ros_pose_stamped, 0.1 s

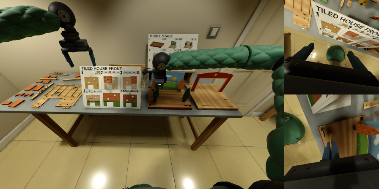R 632 -148 128, 17 -2 -99, 98 -11 17, 3. L 687 276 298, 0 0 -100, 0 -100 0, 110. Base. Camera 146 -7 517, 75 -7 -65, -9 -100 0
right_pose: {position: {x: 0.6321, y: -0.1483, z: 0.1282}, orientation: {x: 0.743, y: 0.664, z: 0.056, w: 0.066}}
right_gripper: {position: 0.0032}
left_pose: {position: {x: 0.6870, y: 0.2763, z: 0.2982}, orientation: {x: -1.000, y: -0.001, z: 0.001, w: 0.000}}
left_gripper: {position: 0.1100}
base: {forward: 0.0000, left: 0.0000, turn_left: 0.000}

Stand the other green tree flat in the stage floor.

right_pose: {position: {x: 0.6321, y: -0.1475, z: 0.1235}, orientation: {x: 0.743, y: 0.664, z: 0.056, w: 0.066}}
right_gripper: {position: 0.0002}
left_pose: {position: {x: 0.6871, y: 0.2765, z: 0.2981}, orientation: {x: -1.000, y: -0.001, z: 0.001, w: 0.001}}
